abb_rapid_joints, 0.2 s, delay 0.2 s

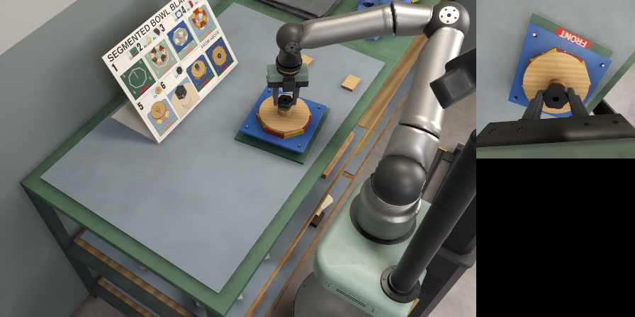R joints 85 59 90 120 -62 75 -94, 425 -164 123, 0 0 -100, -82 -58 0, 42. Torso joints 496. Camera -18 739 1162, 34 -50 -80, -84 -55 -1
MoveAbsJ [85.0,59.0,90.2,120.2,-62.4,74.9,-93.7], vmax, fine, tool0;
g_MoveTo 42.5;
Set_torso [496.2];

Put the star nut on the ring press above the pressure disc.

MoveAbsJ [84.8,49.7,84.1,120.7,-55.3,66.2,-48.7], vmax, fine, tool0;
g_MoveTo 32.8;
